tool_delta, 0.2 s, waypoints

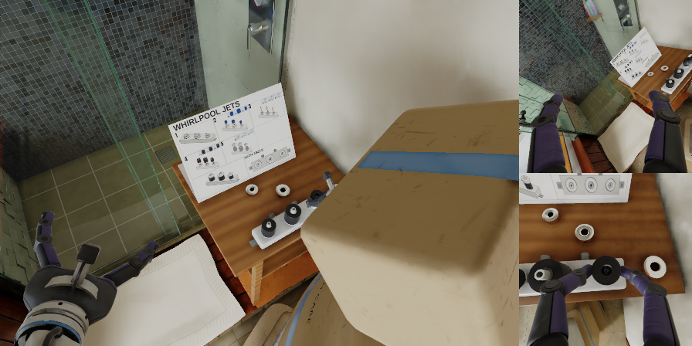R 220 938 554, -26 81 53, 90 0 44, 35, tips 0 -25 146, 0 26 146. L -217 453 198, -11 49 87, 90 42 -12, 126, tips 0 75 146, 0 -74 147. Base. Camera 1036, 2 82 57, 100 -3 0

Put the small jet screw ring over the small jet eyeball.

R496500505501500499485t500514496i500481494 L500500500500500500500 B500500500
